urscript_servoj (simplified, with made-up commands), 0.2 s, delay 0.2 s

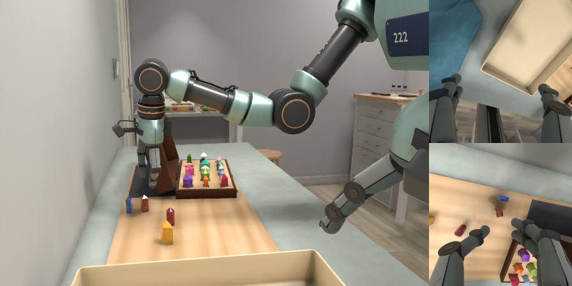R joints 31 2 79 -7 -106 74, 581 -291 98, 5 -16 -99, 22 -96 17, 36, tips 0 -27 146, 12 26 147, -12 26 147. L joints 0 48 130 68 -107 156, 364 282 189, 0 -26 -97, 50 -84 22, 126, tips 0 75 145, 12 -74 147, -12 -74 147. Torso joints 763. Base. Camera 566 505 348, -17 -96 -21, -99 17 0
right: servoj([0.5333, 0.0425, 1.3846, -0.1240, -1.8552, 1.2883])
right: rq_move(182)
right: set_thumb([0.000, -0.027, 0.146])
right: set_index([0.012, 0.026, 0.147])
right: set_middle([-0.012, 0.026, 0.147])
left: servoj([-0.0014, 0.8311, 2.2665, 1.1916, -1.8676, 2.7313])
left: rq_move(0)
left: set_thumb([0.000, 0.075, 0.145])
left: set_index([0.012, -0.074, 0.147])
left: set_middle([-0.012, -0.074, 0.147])
set_torso([0.763])
set_base([0.000, 0.000, 0.0000])

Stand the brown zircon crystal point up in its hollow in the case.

right: servoj([0.5830, 0.0534, 1.2438, -0.0956, -1.7802, 1.2280])
right: rq_move(181)
right: set_thumb([0.000, -0.028, 0.146])
right: set_index([0.012, 0.027, 0.147])
right: set_middle([-0.012, 0.027, 0.147])
left: servoj([-0.0025, 0.8334, 2.2674, 1.1935, -1.8656, 2.7321])
set_base([0.000, 0.000, 0.0002])
